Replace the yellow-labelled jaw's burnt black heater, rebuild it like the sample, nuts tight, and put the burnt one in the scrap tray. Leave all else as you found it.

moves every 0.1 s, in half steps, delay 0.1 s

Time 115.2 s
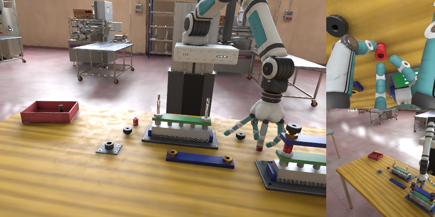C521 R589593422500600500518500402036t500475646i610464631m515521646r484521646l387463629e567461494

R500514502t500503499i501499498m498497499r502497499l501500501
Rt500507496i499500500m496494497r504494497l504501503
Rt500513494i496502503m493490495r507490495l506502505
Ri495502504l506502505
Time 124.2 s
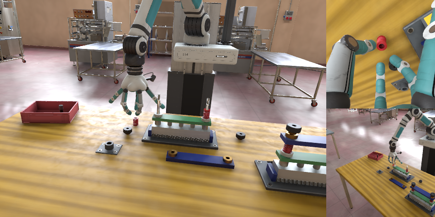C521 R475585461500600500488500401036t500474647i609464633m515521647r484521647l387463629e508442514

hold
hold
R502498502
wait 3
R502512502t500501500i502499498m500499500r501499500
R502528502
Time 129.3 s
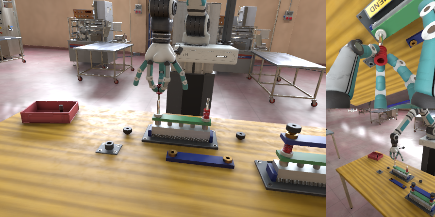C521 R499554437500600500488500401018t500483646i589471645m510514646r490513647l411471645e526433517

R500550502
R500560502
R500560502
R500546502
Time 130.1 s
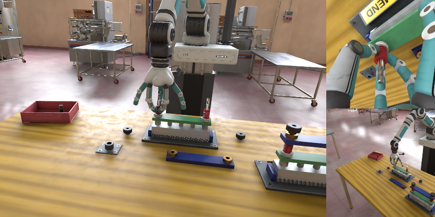C521 R499573437500600500488500401018t500483646i589471645m510514646r490513647l411471645e523441508

hold
Rt500509496m496494497r504494497
R500500502t500503499m499498499r501498499
Rt500499500m500501500r500501500
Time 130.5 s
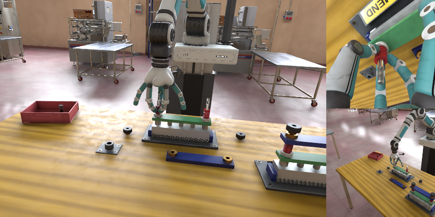C521 R499573437500600500488500401018t500483647i589471645m510514646r490513647l411471645e523441508

hold
Rt500499500m500501500r500501500
Rm501501500r499501500
Rt500497500i504499498m502502500r497503500l496499498
Rt500492499i510497495m504505499r495507499l489497494
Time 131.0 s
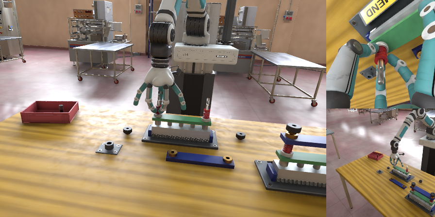C521 R499573437500600500488500401022t500481647i589471645m512516647r489515647l411471645e523441508

R500492502t500490499i517495490m506508500r494508499l487496492
R500472502t500489500m507510500r493509500l487496492
R500446502t500490500i510497493m507510500r493509500l489496492
R500420502i507497495m504506500l491497493
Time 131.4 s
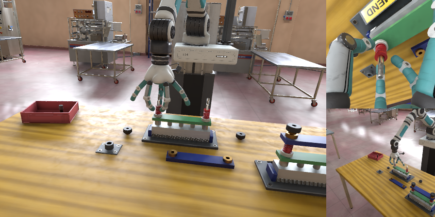C521 R499569437500600500488500401044t500469646i604466636m518524646r483524646l396467637e523439509

R502408498t500497500i506498496l493498494
R523430477i505498496l495498496
R545464452
R557500435
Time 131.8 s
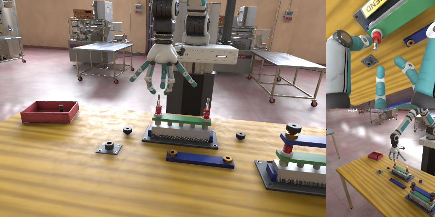C521 R502553434500600500488500401055t500465646i612464630m521528646r479528646l388463630e526433516

R562524432
R561540436
R559546438
R557552439
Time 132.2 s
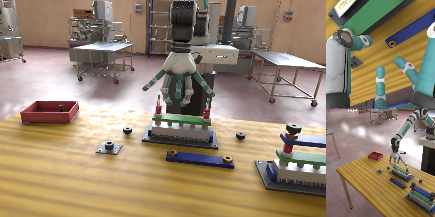C521 R515559419499600501488501401055t500465646i612463630m521528646r479529646l387463629e531441506

R555556441
R550562446
R547566450
R540570459
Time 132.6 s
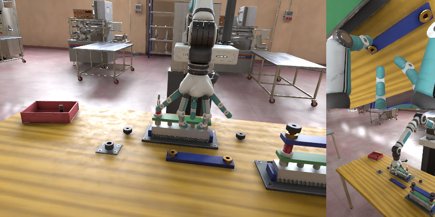C521 R527572406499600501488501401055t500465646i612463630m521528646r479529646l387463629e535455494

R531570468
R517558482
R507540493
R500518500
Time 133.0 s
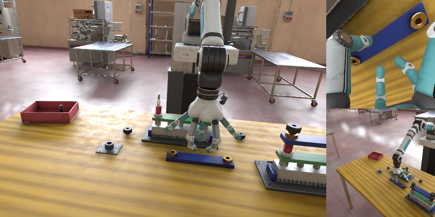C521 R533587400499600501488501401055t500465646i612463630m521528646r479529646l387463629e539469487

hold
hold
hold
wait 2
R498498502
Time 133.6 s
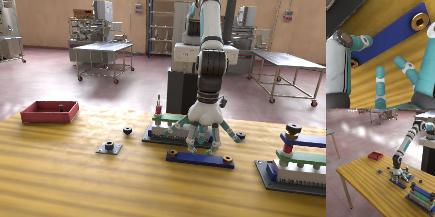C521 R534588400500600500488500401055t500465646i612463630m521528646r479529646l387463629e539470486

R496498501
hold
hold
hold
R499510504
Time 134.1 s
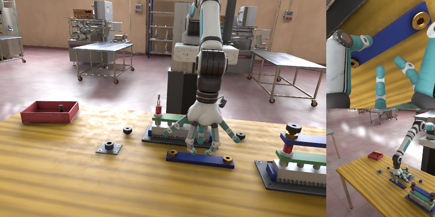C521 R533588400500600500488500401055t500465646i612463630m521528646r479529646l387463629e538471486

R499526504
R500538502
R500540500
R500532502
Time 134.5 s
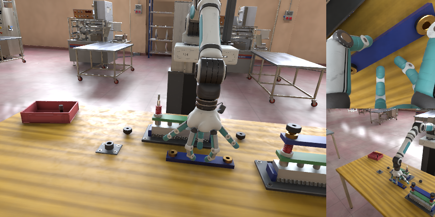C521 R533595400500600500488500401055t500465646i612463630m521528646r479529646l387463629e538474485

R498520502
R498508502
R498502502500502500500
hold
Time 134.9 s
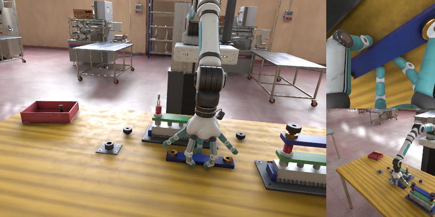C521 R533599400500600500488500401055t500465646i612463630m521528646r479529646l387463629e538477484

hold
R500498502t500501500r501499500
R500500502t500504500m498497500r503497500
Rt500504500
Rt500504500r503497500
Rt500504500m498497500r502497500
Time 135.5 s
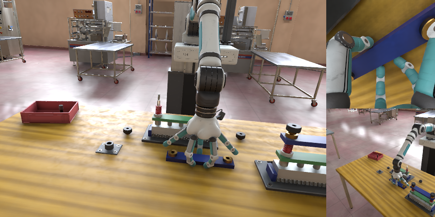C521 R533599400500600500487500401050t500468646i612463630m519527646r481527646l387463629e538478484

Rt500504500r502496500
Rt500499500m498497500r499500500
Rt500504498r502497499
Rt500512495i498501502m494492496r506492496l502501502
R499500504t500520491i495502505m491487493r510486493l505502505
Rt500522490i493502506m490486492r511485492l507503506
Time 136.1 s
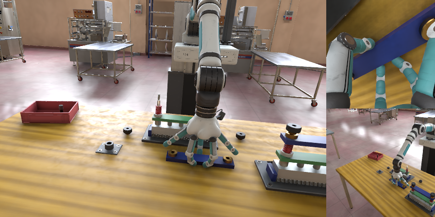C521 R533599400500600500487500401043t500471646i612464630m517524646r483524646l388464630e538478484

Rt500521490i493502506m490485492r510484492l507502506
Ri494502505m491485492l506502505
R500494502t500520490i494502505l506502505
R498474502
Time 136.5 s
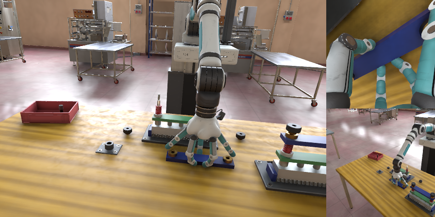C521 R533599400499600500487500401041t500472646i604466637m516524646r484524646l396466637e538478484

R498448502
R495418507
R494398517
R488394529
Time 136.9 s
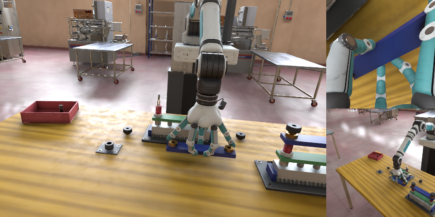C521 R533587401499600500487500401041t500472646i600467640m516524646r484524646l400467640e538471486

R484400542
R478408556
R475414565m492484493r508483492
R472422573
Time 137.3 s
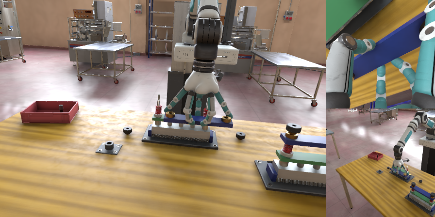C521 R529567410500600500487500401041t500472646i600467640m516524646r484524646l400467640e537452496

R469430578
R469442580
R469456578
R477480561500498498500
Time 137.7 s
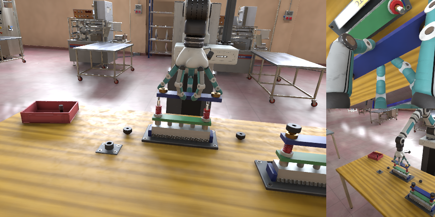C521 R523553427500600500487500401041t500472646i600467640m516524646r484524646l400468640e535436510

R484498540
R493502519502500500500
R497498506
Rm493484492
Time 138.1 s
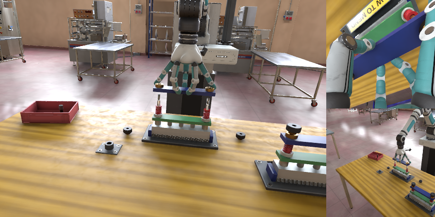C521 R520553434500600500488500401041t500472646i600467640m516524646r484524646l400468640e534431517

hold
hold
R498502502
R498512502
R498520502
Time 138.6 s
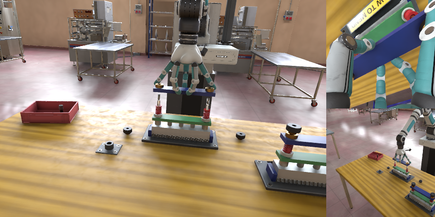C521 R520553434500600500488500401041t500472646i600467640m516523646r484524646l400468640e534431516

R500524502
R500534502
R500540502
R499536504
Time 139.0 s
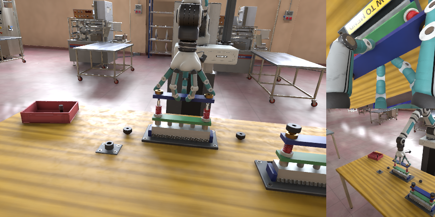C521 R520560434500600500488500401041t500472646i600467640m516523646r484524646l400468640e534434513

R500524502m493484492r507483492
R500510502
hold
hold
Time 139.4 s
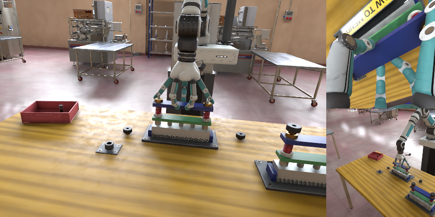C521 R520567434500600500488500401041t500471646i600467640m516523646r483523646l400468640e533437510

R497498504t500516492i499500501m493485492r508484492l501500501
Rt500509497i497501502m499493498r502492498l503501502
Rt500485505i493502504m513513506r487513506l507502504
Rt500458505i491503505m523530506r477530506l511503505
Rt500446501i490504504m533545500r467545500l507502503
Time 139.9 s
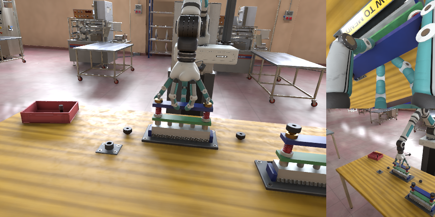C521 R520567434500600500488500401046t500469648i596469642m518525647r482525648l404469643e533437510

Rt500462497m522533497r478532497l502501500
Rt500478495m516523494r484523494l499501498
R500498500t500490497i498501500m507511496r493511496
R500498500t500493498i498501500l497500497
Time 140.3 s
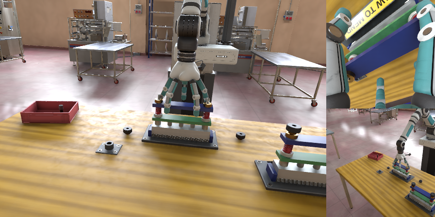C521 R520567434500600500488500401150t500416649i587471646m549567649r451566649l413471647e533437510

Rt500496498i498502500l501502497
R498496502t500505499i497502500m499499499r501499499l503502499
R498482502t500510500i495503501m497496500r503496500l507503501
R498466500t500512500i492504501m495493500r505494500l509504502
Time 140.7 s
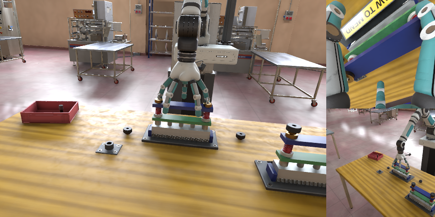C521 R520567434500600500488500401158t500411646i585471646m552572647r448572647l414471645e533437510

R500446500t500510500i490504501m494492500r505492500l511504502
R497430504i490504500m494492500r506492500l511504501
R487416504t500505500i490503500m494492500r506492500l511503500
R473412506i490503500m494491500r506491500l510503500
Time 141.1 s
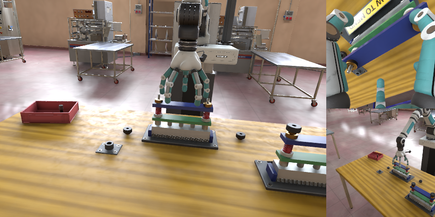C521 R520556434500600500488500401137t500425647i574476647m545562647r454563647l426476647e534432515

R448422509t500504500i490503500m493491500r507491500l510503500
R426440512t500505500i490504500m493491500r507491500l511504500
R409466516t500507500i490504500m493491500r507491500l511504500
R401492515t500508500i489504500m493491500r507491500l511504500
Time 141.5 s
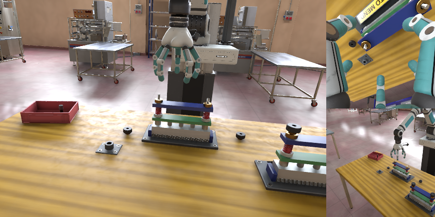C521 R510540436500600500488500401116t500430647i562480647m538552647r462552647l438480647e531428522

R403518515t500509500i489503500m493490500r507490500l511504500
R409536516t500509500i489503500m493490500r507490500l511504500
R417554515t500508500i489503500m493490500r507490500l511504500
R426566512t500508500i489504500m493490500r507491500l511503500
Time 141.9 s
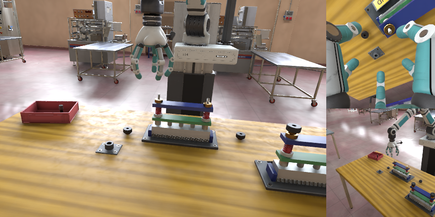C521 R489543438501600500488500401091t500441647i549484647m529541647r471541647l451484647e523431521

R440578510t500509500i489504500m493491500r507491500l511503500
R450586509t500511500i489504500m493491500r507491500l512503500
R460590509t500511500i489503500m497495500r503495500l510503500
R471592506t500511500i494502500m497495500r503495500l505502500
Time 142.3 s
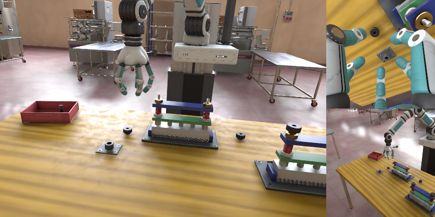C521 R475559440501600500488500401065t500452647i537488647m521530647r479530647l464488647e514439514

R481592505t500511500i495501500r502496500l504502500
R490586503t500508500l502501500
R495564503t500505498i491503497m494492497r506492497l509503497
R499540504t500501500i499500500m499499500r501499500l501500500
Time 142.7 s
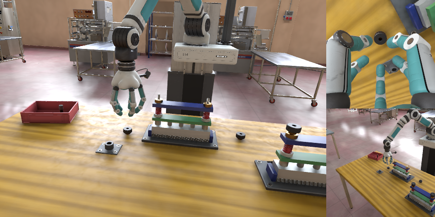C521 R470580441500600500488500401048t500466647i529490647m518525647r482525647l471491647e508449507

R500518502t500501500i500500499
Rt500507498i492503497m495494497r505494497l508502497
Rt500503500i502500500m501502500r499502500l498499500
R502498502
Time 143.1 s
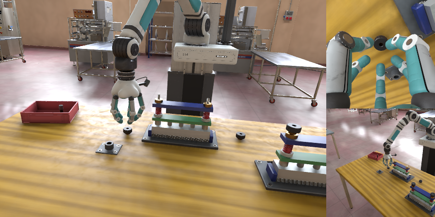C521 R470585441500600500488500401041t500469646i525492645m516522646r484522646l474492646e507452505

Ri506498502
Rm502502501
hold
R502498500
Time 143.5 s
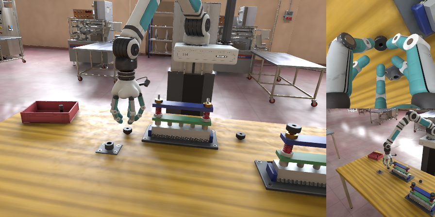C521 R470585441500600500488500401044t500470646i528491647m518524646r483524646l472490646e507452505

hold
R502498502
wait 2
R502512502
R502528502
R502540502
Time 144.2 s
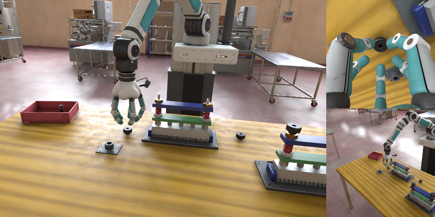C521 R470588441500600500488500401044t500470646i528491647m518524646r483524646l472490646e507453505

R500540502
R500532502
R500520502
R502510502
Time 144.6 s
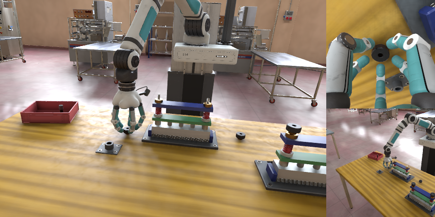C521 R470596441500600500488500401044t500470646i528491647m518524646r483524646l472490646e505458502

hold
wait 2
R500500502t500503500i497501500m498497500r501498500l502501500
Rt500505500i495501500m497496500r502496500l504501500
Ri495502500
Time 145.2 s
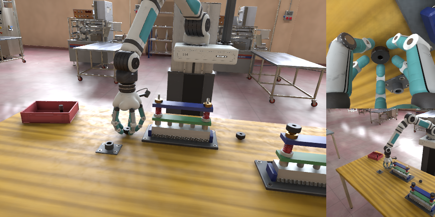C521 R470597441500600500488500401043t500471646i528491647m517524647r483524646l472491646e505459501

R500498502t500505500i495502500m497496500r503496500l504501500
Rt500504500i495502500m497496500r503497500l504502500
Rt500504500i495502500m497496500r503497500
Rt500501500i495502500m500499500r501500500l504502500
